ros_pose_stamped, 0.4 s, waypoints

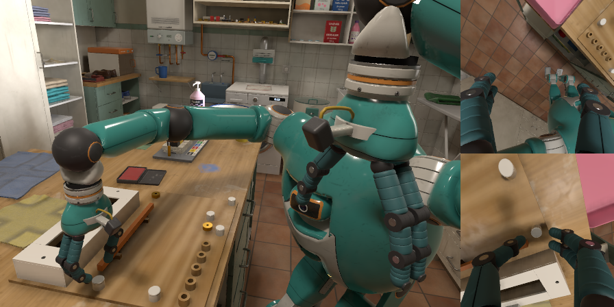R 626 -31 67, -1 -1 -100, 85 53 -1, 37, tips 0 -27 145, 12 27 147, -12 26 146. L 369 295 292, 0 0 -100, 0 -100 0, 126, tips 0 75 145, 12 -74 147, -12 -74 147. Base. Camera 626 487 485, -44 -82 -36, -89 46 5
right_pose: {position: {x: 0.6255, y: -0.0308, z: 0.0669}, orientation: {x: -0.486, y: -0.874, z: 0.005, w: 0.002}}
right_gripper: {position: 0.0366}
right_thumb: {thumb_x: 0.0000, thumb_y: -0.0274, thumb_z: 0.1453}
right_index: {index_x: 0.0115, index_y: 0.0266, index_z: 0.1469}
right_middle: {middle_x: -0.0115, middle_y: 0.0261, middle_z: 0.1463}
left_pose: {position: {x: 0.3694, y: 0.2955, z: 0.2919}, orientation: {x: 1.000, y: 0.001, z: 0.001, w: 0.001}}
left_gripper: {position: 0.1261}
left_thumb: {thumb_x: 0.0000, thumb_y: 0.0751, thumb_z: 0.1455}
left_index: {index_x: 0.0115, index_y: -0.0741, index_z: 0.1465}
left_middle: {middle_x: -0.0115, middle_y: -0.0741, middle_z: 0.1465}
base: {forward: 0.0000, left: 0.0000, turn_left: 0.000}

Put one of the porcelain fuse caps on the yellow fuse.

right_pose: {position: {x: 0.6241, y: -0.0344, z: 0.0461}, orientation: {x: -0.487, y: -0.874, z: 0.005, w: 0.003}}
right_gripper: {position: 0.0274}
right_thumb: {thumb_x: 0.0000, thumb_y: -0.0224, thumb_z: 0.1453}
right_index: {index_x: 0.0115, index_y: 0.0206, index_z: 0.1469}
right_middle: {middle_x: -0.0115, middle_y: 0.0221, middle_z: 0.1463}
left_pose: {position: {x: 0.3695, y: 0.2954, z: 0.2919}, orientation: {x: 1.000, y: 0.001, z: 0.001, w: 0.001}}
base: {forward: -0.0001, left: 0.0000, turn_left: 0.000}
